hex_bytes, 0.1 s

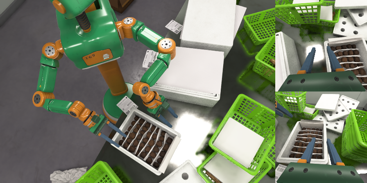R -163 851 150, 71 53 -47, -55 0 -83, 40. L 65 852 231, 53 78 -34, -55 1 -84, 40. Camera 1011, -9 91 40, 99 10 0

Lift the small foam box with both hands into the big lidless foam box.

73187B85F80980F7FB74775E8718A380A80C7F9747
